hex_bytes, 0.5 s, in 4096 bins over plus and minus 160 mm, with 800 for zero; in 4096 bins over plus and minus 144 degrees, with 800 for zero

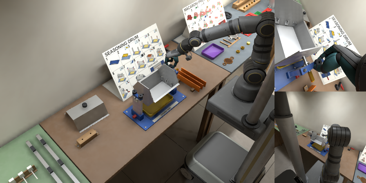R 175 927 1083, 2 100 -1, -95 2 32, 9, tips 12 24 104, 13 54 105, 5 37 53. Base. Camera 1116, -1 72 69, 100 1 0

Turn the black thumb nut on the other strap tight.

8038017FC7FE805ACBFFF800800800800800800800800800800800800
